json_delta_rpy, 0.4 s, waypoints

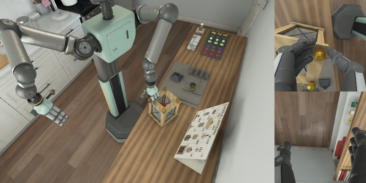R 201 -594 423, 1 0 -100, 91 41 1, 126, tips 0 -75 145, 23 74 147, 0 74 147, -23 74 147. L 429 -46 222, 1 0 -100, -100 2 -1, 31, tips 0 24 145, 23 -18 146, 0 -24 146, -23 -23 146. Base. Camera 864 -557 1188, -45 40 -80, 72 69 -6

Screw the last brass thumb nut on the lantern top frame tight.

{"right": {"position": {"x": -0.1, "y": 0.1, "z": 0.1}, "rotation": {"roll": -0.1, "pitch": 0.0, "yaw": 0.0}, "index": {"index_x": 0.0, "index_y": -0.1, "index_z": 0.0}, "middle": {"middle_x": 0.0, "middle_y": -0.1, "middle_z": 0.0}, "ring": {"ring_x": 0.0, "ring_y": -0.1, "ring_z": 0.0}}, "left": {"position": {"x": 3.7, "y": 0.9, "z": 0.6}, "rotation": {"roll": -0.2, "pitch": 0.5, "yaw": 27.8}, "grip": 0.21, "thumb": {"thumb_x": 0.0, "thumb_y": -1.7, "thumb_z": 0.0}, "index": {"index_x": 0.0, "index_y": -2.2, "index_z": 0.1}, "middle": {"middle_x": 0.0, "middle_y": 3.0, "middle_z": 0.0}, "ring": {"ring_x": 0.0, "ring_y": 2.0, "ring_z": 0.0}}, "base": {"forward": 0.0, "left": 0.2, "turn_left": 0.0}}
